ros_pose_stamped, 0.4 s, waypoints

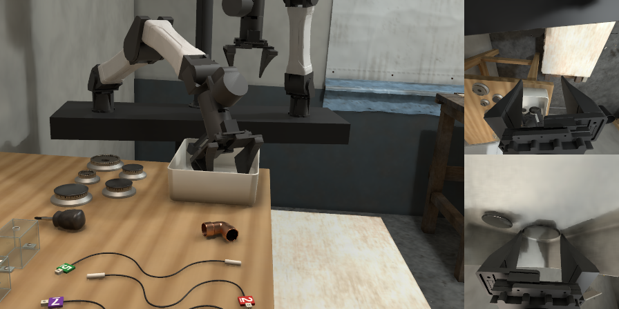R 600 21 17, 57 24 -78, -39 92 0, 75. L 252 97 210, 2 -1 -100, -2 100 -2, 75. Camera 1573 -88 384, -95 11 -29, 11 99 5
right_pose: {position: {x: 0.6000, y: 0.0207, z: 0.0175}, orientation: {x: -0.186, y: 0.925, z: 0.066, w: 0.324}}
right_gripper: {position: 0.0746}
left_pose: {position: {x: 0.2517, y: 0.0970, z: 0.2105}, orientation: {x: -0.009, y: 1.000, z: -0.007, w: 0.010}}
left_gripper: {position: 0.0750}

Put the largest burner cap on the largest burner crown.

right_pose: {position: {x: 0.6003, y: 0.0206, z: 0.0175}, orientation: {x: -0.186, y: 0.925, z: 0.067, w: 0.325}}
right_gripper: {position: 0.0650}
left_pose: {position: {x: 0.2518, y: 0.0970, z: 0.2104}, orientation: {x: -0.008, y: 1.000, z: -0.007, w: 0.009}}
